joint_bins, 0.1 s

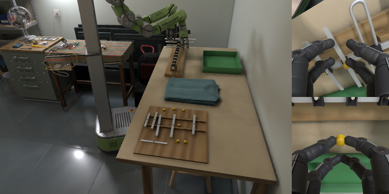R joints -16 24 20 63 131 122 84, 617 -70 155, 17 -7 -98, 36 93 -1, 10, tips 18 -12 146, 18 14 146, -18 6 146, -18 -4 147. L joints -2 19 20 72 124 143 -14, 569 182 155, 1 0 -100, 76 64 0, 18, tips 19 17 146, 18 -17 147, -18 -17 146, -18 17 146. Torso joints 814. Base. Camera 25 -1757 827, 12 83 -54, 98 -17 -4

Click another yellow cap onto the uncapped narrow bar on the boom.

118 140 120 117 131 119 144 0 128 128 128 128 128 128 128 128 128 128 128 128 137 116 140 132 123 136 98 37 128 128 128 128 128 128 128 128 128 128 128 128 128 128 128 128
